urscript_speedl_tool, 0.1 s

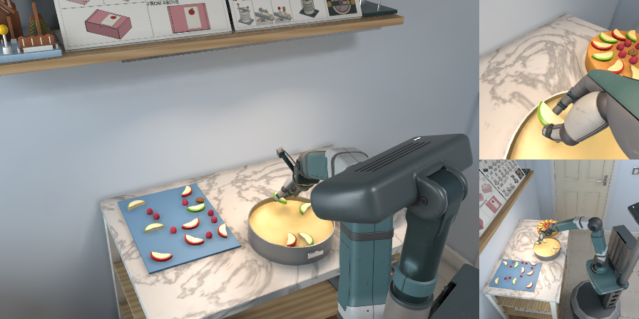R 138 801 1184, -58 79 19, 64 29 71, 11, tips 15 27 125, 15 62 126, 7 44 69. Base. Camera 894, 1 50 87, 100 -1 0

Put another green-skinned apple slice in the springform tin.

speedl(in_tool([-0.037, 0.024, 0.053, 0.00, 0.00, 0.00]), a=5)
rq_move(255)
set_thumb([0.000, 0.000, 0.000])
set_index([0.000, 0.000, 0.000])
set_middle([0.000, 0.000, 0.000])
set_base([0.000, 0.000, 0.00])
